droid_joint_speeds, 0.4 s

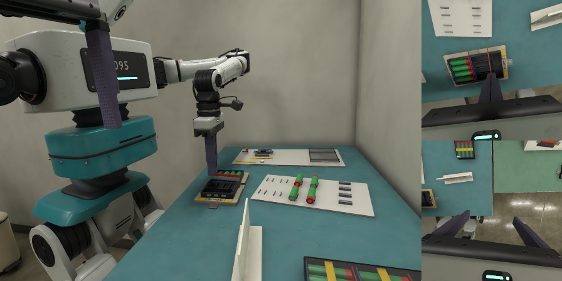R joints -14 131 28 113 -51 83 -144, 372 -309 297, 0 0 -100, 0 -100 0, 128. L joints 94 39 -104 129 -92 79 -82, 310 126 80, -5 0 -100, 15 -99 0, 1. Torso joints 319. Base. Camera 633 -452 329, -47 85 -23, 88 46 -10

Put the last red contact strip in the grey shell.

[0.00, 0.00, 0.00, 0.00, 0.00, 0.00, 0.00, 0.00, -0.08, -0.06, -0.04, 0.06, -0.10, -0.04, 0.18, 1.00, 0.000, 0.000, 0.000, 0.000]
